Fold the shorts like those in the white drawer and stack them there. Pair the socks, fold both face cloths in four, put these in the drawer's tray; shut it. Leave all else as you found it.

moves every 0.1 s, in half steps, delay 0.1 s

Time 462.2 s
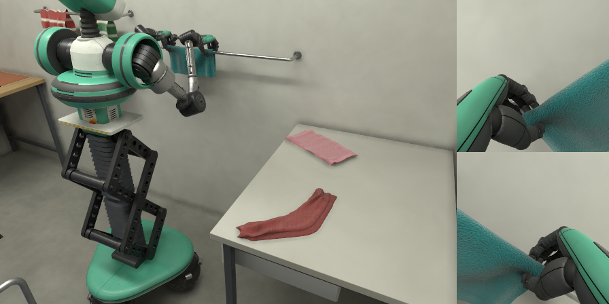C529 R472600695524585547539447576016t515533624i521564625m504564625r487565622l472561609e459629590 L420600722524585547461553424020t515470624i521435626m504435625r487438622l472438609e335624658

R496488493m500495499l500499500 Lm500504499
R495488491 L496490493
R495486491 Lr500503499
R495486491i500492498 L496492493t501485496
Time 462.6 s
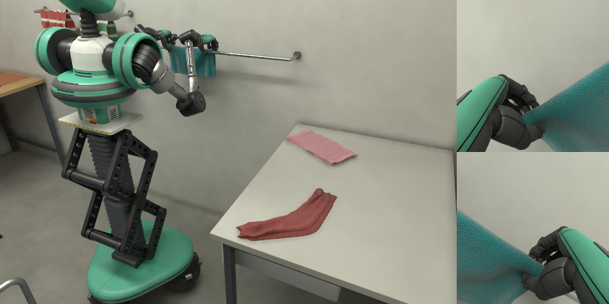C529 R472600695524585547539448576017t515533624i521564625m504565626r487565622l472561609e459629590 L420599722524585547461553424018t515469624i521436625m504436625r487440622l472438609e336624658

R495486491 Li500508498
R494486492t501514496 L496498497l500501500
R495488494l500499500 L497500499500500500500i500507498m500503499r500501500
R496490496m500493497 Lt501490497l500501500
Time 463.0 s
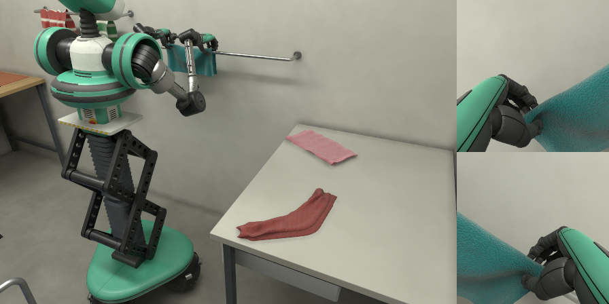C529 R472598694524585547539447576019t515532624i521565626m504566627r487566622l472560609e459629590 L420598721524585547462553425009t515463623i521439625m504438624r487442621l473439609e336624658

R497494495 L500502500l500501500
R498496496 L500502500
R499498498 L500500500r500501500l500501500
R500502500 L500500500m500502500
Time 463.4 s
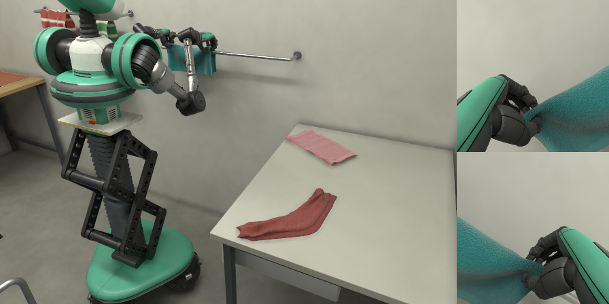C529 R471596693524584548539446575008t516538623i521561625m504562625r487563621l472560609e459628591 L420597720524585548462553425007t516461622i521439625m504439624r487443621l473440609e336624658

R501504502r500499500 L500498500t501492498
R501504502i500495499 L500498500i499506499l500501500
Rr500499500 L500498500i499507498r500501500
R500502500t501507498l500499500 L499496498t501492497m500503499l500501500
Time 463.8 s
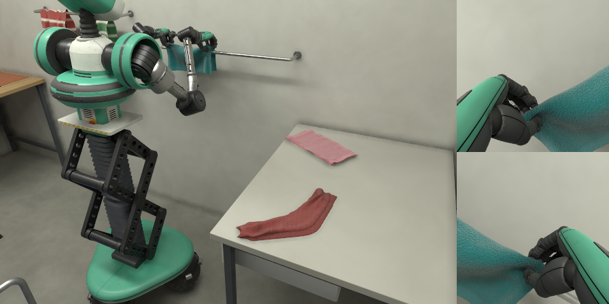C529 R471596693524585548539447575005t516540622i521559625m504561624r487562621l472560609e459628591 L419597720524585547462553425006t516460623i521439625m504439625r487444621l473441609e336624658

R500502500m500497500r500499500 Li500508498m500504499l500501500
R500500500 L500496500t501492497l500501500
Ri499494498r500499500l500499500 Lr500501500
R500500500t500508497m500497499 L499498498t501491497l500501500
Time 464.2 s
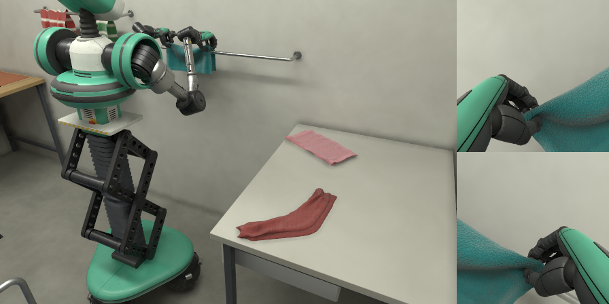C529 R471596693524585547539447575004t516541622i521559625m504560625r487561621l472559609e459628591 L419596720524585547462553425005t516460623i521440625m504440625r487444621l473442609e336623658

R499498498r500499500 L499496498
L499496498
R499496498m500497499r500499500 L499496498i499508498r500501500
R499496498
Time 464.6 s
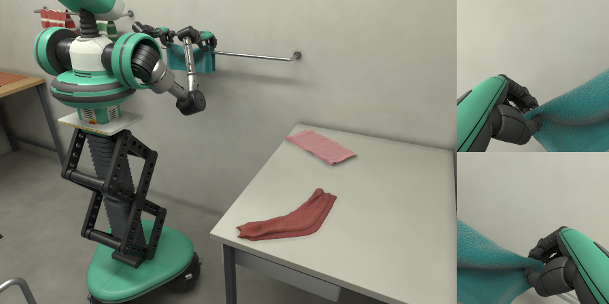C529 R471595692524585547539447575004t516541622i521559625m504560625r487560621l472558609e459628591 L419596719524585547462553425004t516460623i521441625m504440625r487445621l473443609e336623659

R499496498r500499500 L499496498m501503499l500501500
Rl500499500 Lt501490497m501504499
Rr500499500 Lr500501500
hold
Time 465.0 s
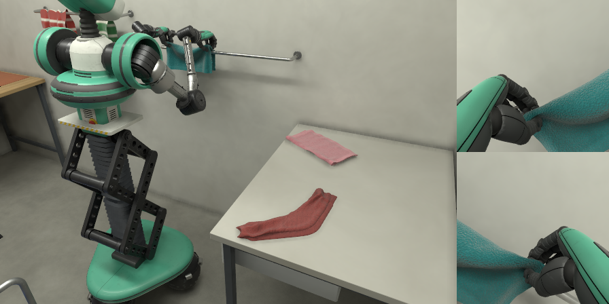C529 R471595692524585547539447575003t516541622i521559625m504559624r487559621l472557609e459628591 L419595719524585547462553425004t516460623i521441626m504441625r487446621l473444609e336623659

Rr500499500 Li500508497l500501500
Lt501489496r500501500
Rr500499500
hold
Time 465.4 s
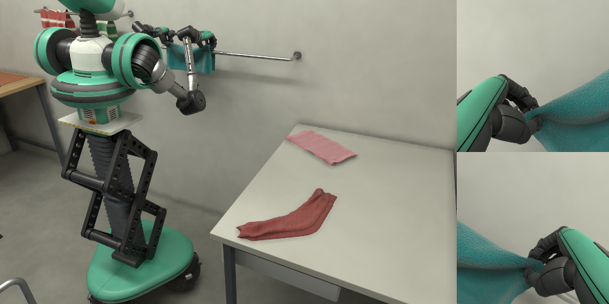C529 R471595692524585547539447575003t516541622i521559625m504559624r487558621l472557609e459628591 L419595719524585547462553425004t516460623i521441625m504440625r487447621l473445609e336623659

Rr500499500 Lr500501500
hold
Rr500499500
Rr500499500
